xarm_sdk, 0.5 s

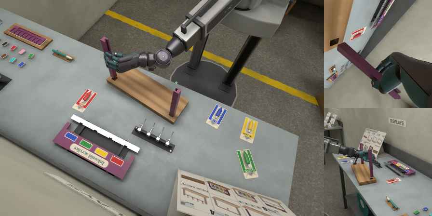R 636 -363 182, -8 -100 -1, 100 -8 -5, 17, tips 15 32 122, 22 64 123, 4 63 123, -13 62 120, -28 61 108. Base. Camera 1036 84 820, -42 -19 -89, -49 87 5
arm.set_servo_cartesian([635.9, -362.6, 182.3, -97.6, 87.0, 167.7])
arm.set_gripper_position(154)
arm.move_thumb(15.0, 31.6, 121.9)
arm.move_index(21.6, 63.9, 122.7)
arm.move_middle(4.3, 63.1, 122.7)
arm.move_ring(-12.6, 61.8, 119.6)
arm.move_little(-27.8, 61.0, 108.0)
base.move(0.0, 0.0, 0.0)

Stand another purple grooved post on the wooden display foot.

arm.set_servo_cartesian([637.8, -363.1, 170.5, -90.8, 86.1, 174.3])
arm.set_gripper_position(17)
arm.move_thumb(16.0, 51.6, 113.9)
arm.move_index(21.0, 52.8, 119.8)
arm.move_middle(4.1, 57.1, 120.6)
arm.move_ring(-12.3, 58.3, 118.5)
base.move(-0.1, 0.2, 0.0)
